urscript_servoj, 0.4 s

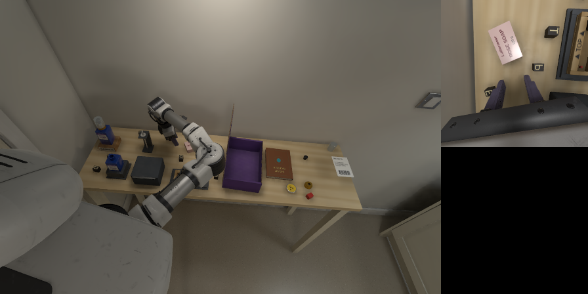R joints 34 97 -95 95 -94 92 -58, 786 76 82, 10 -21 -97, -88 -48 1, 40. Torso joints 665. Base. Camera 138 -285 927, 62 13 -78, 27 -96 6
servoj([0.5956, 1.6997, -1.6539, 1.6605, -1.6429, 1.6125, -1.0137])
rq_move(163)
set_torso([0.665])
set_base([0.000, 0.000, 0.0000])

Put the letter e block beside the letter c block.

servoj([0.3797, 1.6794, -1.6804, 1.4081, -1.6804, 1.5931, -1.1383])
set_base([0.000, 0.000, 0.0001])
